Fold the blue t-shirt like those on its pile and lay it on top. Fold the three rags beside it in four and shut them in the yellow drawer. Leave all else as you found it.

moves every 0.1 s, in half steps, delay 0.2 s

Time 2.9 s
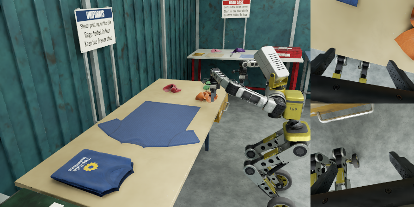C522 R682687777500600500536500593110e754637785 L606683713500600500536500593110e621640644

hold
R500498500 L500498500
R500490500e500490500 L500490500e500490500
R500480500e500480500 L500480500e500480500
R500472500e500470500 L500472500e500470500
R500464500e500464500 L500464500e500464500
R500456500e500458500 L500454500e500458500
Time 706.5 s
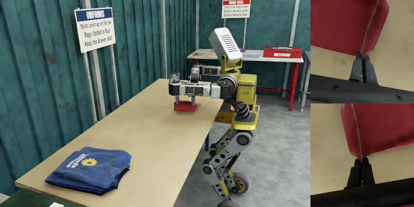C522 R562683688496600503541499591004e582633757 L534683701506600498460501409003e525629631

R513488533 L515488533498500502500
R515490533498500500500 L513490533
R515498533 L513498533
R515506533 L515508533
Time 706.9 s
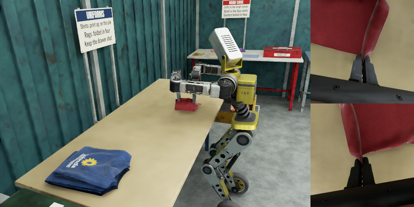C522 R565680695496600503540499591004e587632764 L537681708505600497459499409003e527626639

R513510533500500500500 L515512533
R513510533 L513512533498500500500
R515510533 L513510533
R515510533498500500500e537500530 L515512533
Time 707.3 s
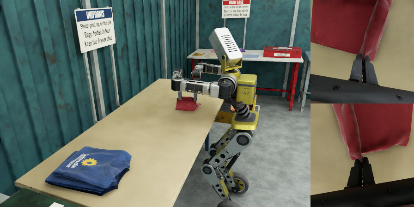C522 R568681702496600502541500591004e594633770 L540682715505600497460499409003e531628646

R515512533 L515512533500500502500
R513512533 L513512533
R513514529 L511514529
R511518525 L511518525
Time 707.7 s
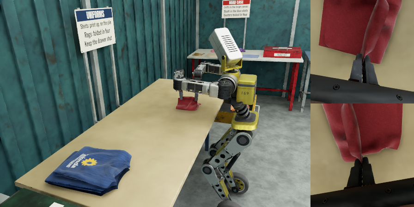C522 R571684709495600501541501591004e602634776 L544684722504600496459498409003e535629654

R510520523 L510520523
R510520521 L510520521e517504524
R510520521 L510520521
R510518521 L508518521
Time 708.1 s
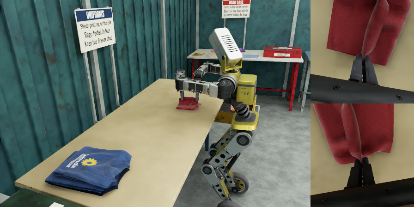C522 R574687715496600501541501591004e608636779 L546688728504600496459498409003e539631659

R505512514 L505512514
hold
R500500500
hold
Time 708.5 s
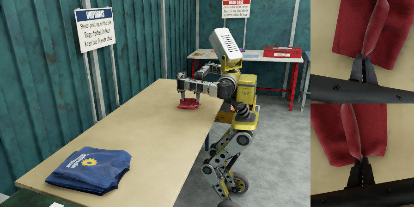C522 R575691718496600501540501591004e612637781 L547691731504600496459498409003e541632662

L500502502
R503506506500500502500 L503508506
R505514510 L505514510502500498500
R507518511 L505516514504500498500
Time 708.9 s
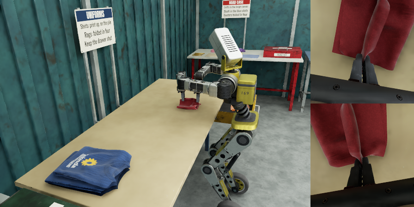C522 R575691719495600501540501591004e613638781 L548692732504600496459498409003e541633662

R507518511 L505516514506500499500
R507518513 L505516514506500499500
R507518511502500500500 L505514514
R505512508 L503510508502500500500
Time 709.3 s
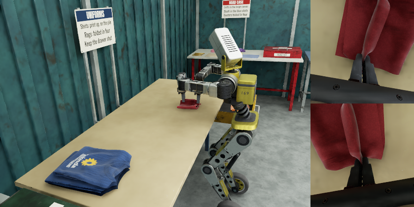C522 R577695721495600501540501591004e617639783 L549695735506600500459502409003e542635663

L500504502
R500500500
hold
R500500502500500500510 L500500502502500500510
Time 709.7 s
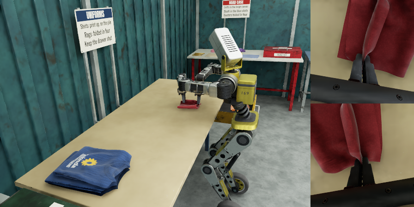C522 R577696722495600502540500591004e617640783 L549697736506600500459503409004e543636663

R503502506 L503500508506498497500
R505506512500500498517 L505502514508498495512
R508506515 L508502515508500495500
R508504515 L508502517510500495500
R508502517 L508500519510500497500
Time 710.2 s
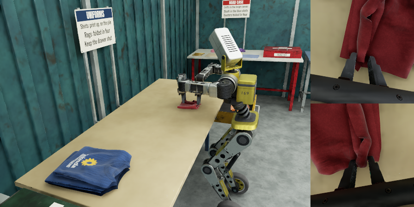C522 R578697724495600502540500592026e620640784 L550697737508600504460507408026e543637663

R508500521 L508500521508498497500
R510500523 L510498523508498497500
R510500521 L510498521508500497500
R508498519 L508498519508500497500
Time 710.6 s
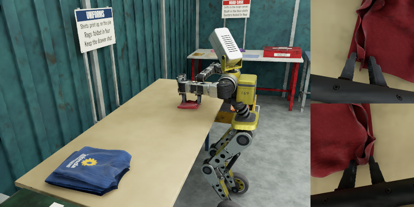C522 R580697728495600502540500592026e626639786 L552697742511599511461514409026e544638664

R508498519 L508498519508500495500
R508498517 L508498517508500495500
R506496516 L508496515506500497500
R503490510 L503490508504500500500
